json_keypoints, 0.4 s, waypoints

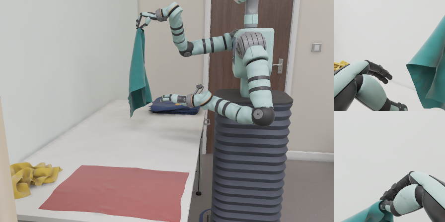R 565 2 1374, 62 -4 -79, 78 -6 62, 0, tips 12 31 105, 18 39 104, 3 39 105. L 387 142 1024, 64 -69 -34, -77 -58 -27, 54, tips 13 -6 105, 17 -73 106, 3 -73 105. Base. Camera 159 1613 1359, 15 -96 -25, -99 -16 0
{"right": {"points": [491.2, 6.6, 1467.9, 557.6, 2.5, 1367.5, 573.2, 1.3, 1379.9], "thumb": [11.6, 31.3, 104.5], "index": [18.2, 39.1, 104.5], "middle": [3.3, 39.1, 105.4]}, "left": {"points": [310.2, 224.3, 1065.2, 358.7, 120.2, 1014.2, 415.7, 163.6, 1034.0], "thumb": [12.9, -5.9, 104.7], "index": [17.5, -72.6, 105.6], "middle": [3.3, -73.2, 105.3]}, "base": [0.0, 0.0, 0.000]}

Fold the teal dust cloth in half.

{"right": {"points": [474.9, 10.6, 1468.5, 540.6, 0.2, 1368.1, 556.1, -2.3, 1380.5], "thumb": [19.3, 71.0, 78.5], "index": [12.6, 12.5, 86.0], "middle": [5.6, 23.9, 95.2]}, "left": {"points": [309.6, 188.1, 1039.7, 371.2, 83.5, 1007.0, 422.5, 136.6, 1019.2], "thumb": [13.1, -5.6, 104.7], "index": [17.4, -72.8, 105.6], "middle": [3.3, -73.6, 105.2]}}
